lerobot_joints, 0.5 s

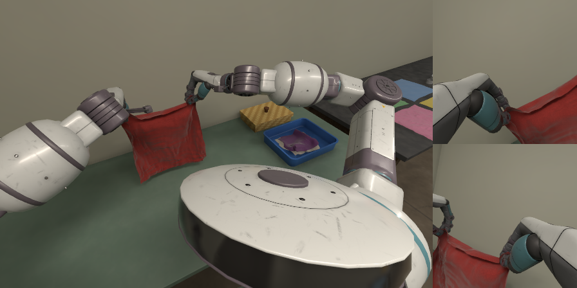R joints 152 65 -93 125 55 -51 82, 744 -158 394, 47 41 -78, 86 -3 51, 0, tips 19 52 153, 26 65 155, 6 61 155. L joints 144 47 -82 118 51 -72 67, 789 85 394, 49 -8 -87, -86 14 -50, 0, tips 22 -50 151, 31 -70 154, 6 -69 153. Torso joints 281. Base. Camera 83 150 773, 64 -40 -65, -57 -82 -5
{"right_j1.pos": 152.0, "right_j2.pos": 65.0, "right_j3.pos": -92.8, "right_j4.pos": 125.2, "right_j5.pos": 55.2, "right_j6.pos": -51.2, "right_j7.pos": 81.6, "right_grip.pos": 0, "right_thumb_x.pos": 19.2, "right_thumb_y.pos": 51.7, "right_thumb_z.pos": 152.7, "right_index_x.pos": 25.9, "right_index_y.pos": 65.3, "right_index_z.pos": 155.3, "right_middle_x.pos": 5.7, "right_middle_y.pos": 61.5, "right_middle_z.pos": 154.7, "left_j1.pos": 143.9, "left_j2.pos": 47.5, "left_j3.pos": -81.9, "left_j4.pos": 117.5, "left_j5.pos": 50.8, "left_j6.pos": -72.2, "left_j7.pos": 67.1, "left_grip.pos": 0, "left_thumb_x.pos": 22.5, "left_thumb_y.pos": -50.0, "left_thumb_z.pos": 151.2, "left_index_x.pos": 30.8, "left_index_y.pos": -69.6, "left_index_z.pos": 154.2, "left_middle_x.pos": 6.5, "left_middle_y.pos": -69.2, "left_middle_z.pos": 153.1, "t1.pos": 281.1, "forward.pos": 0.0, "left.pos": 0.0, "turn_left.pos": 0.0}

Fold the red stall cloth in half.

{"right_j1.pos": 150.1, "right_j2.pos": 66.2, "right_j3.pos": -92.7, "right_j4.pos": 128.0, "right_j5.pos": 52.2, "right_j6.pos": -51.5, "right_j7.pos": 83.8, "right_grip.pos": 0, "right_thumb_x.pos": 24.8, "right_thumb_y.pos": 77.5, "right_thumb_z.pos": 142.3, "right_index_x.pos": 28.9, "right_index_y.pos": 43.4, "right_index_z.pos": 146.2, "right_middle_x.pos": 6.6, "right_middle_y.pos": 53.1, "right_middle_z.pos": 150.1, "left_j1.pos": 142.3, "left_j2.pos": 48.7, "left_j3.pos": -82.1, "left_j4.pos": 120.6, "left_j5.pos": 48.9, "left_j6.pos": -72.7, "left_j7.pos": 68.9, "left_grip.pos": 0, "left_thumb_x.pos": 23.9, "left_thumb_y.pos": -69.0, "left_thumb_z.pos": 143.5, "left_index_x.pos": 29.4, "left_index_y.pos": -54.8, "left_index_z.pos": 147.9, "left_middle_x.pos": 6.7, "left_middle_y.pos": -63.6, "left_middle_z.pos": 150.4, "t1.pos": 281.1, "forward.pos": -0.1, "left.pos": -0.1, "turn_left.pos": 0.0}
